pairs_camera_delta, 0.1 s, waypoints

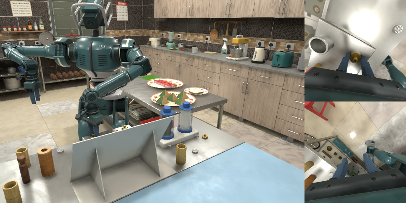R -682 -7 1312, -1 94 34, -6 -34 94, 47. L -290 169 1115, -1 94 35, -76 -23 61, 33. Base. Camera 648, 0 -94 -34

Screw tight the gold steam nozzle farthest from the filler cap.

R: position x=+0 y=+0 z=+0 | L: position x=+0 y=+0 z=-1 rotation rx=-0.1 ry=+11.5 rz=+4.2 grip=+6 | base forward=+0 left=+0 turn_left=+0.0
